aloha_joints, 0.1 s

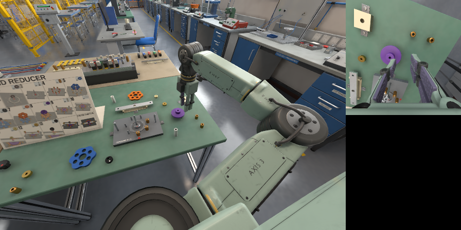R joints 85 102 -78 101 -76 99 97, 639 -263 113, 0 1 -100, -98 -20 0, 36. Torso joints 592. Base. Camera 230 -30 522, 64 -26 -72, -38 -93 0
[1.476, 1.778, -1.359, 1.762, -1.319, 1.733, 1.695, 0.30, 0.592, 0.000, 0.000, 0.000]

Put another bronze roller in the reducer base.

[1.533, 1.791, -1.406, 1.709, -1.330, 1.703, 1.515, 0.30, 0.590, 0.000, 0.000, 0.000]
